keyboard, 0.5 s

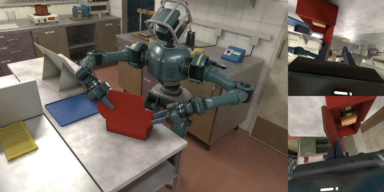R -137 587 914, 67 70 -24, 34 0 94, 3. L 70 595 829, -87 47 17, -20 -1 -98, 44. Base. Camera 751, 2 50 87, 100 -3 0

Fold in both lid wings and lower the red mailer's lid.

R> x3 L> a47 f1 w24 e8
